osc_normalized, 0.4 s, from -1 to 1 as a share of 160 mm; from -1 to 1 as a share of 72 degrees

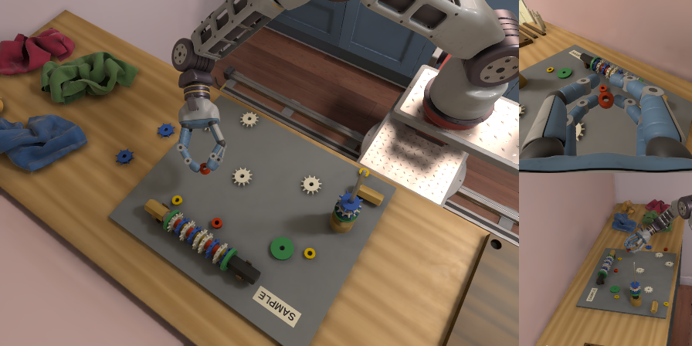R 827 -412 143, 69 59 -42, 65 -76 1, 13, tips 18 -15 145, 18 14 145, -18 19 146, -18 -18 146. Base. Camera 1074 -55 853, -37 -30 -88, -57 82 -4

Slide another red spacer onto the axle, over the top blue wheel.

[-0.148, 0.460, 0.303, 0.001, 0.000, 0.044, 0.80, 0.000, 0.000, 0.000, 0.000, 0.000, 0.000, 0.000, 0.000, 0.000, 0.000, 0.000, 0.000, 0.000, 0.000, 0.000]
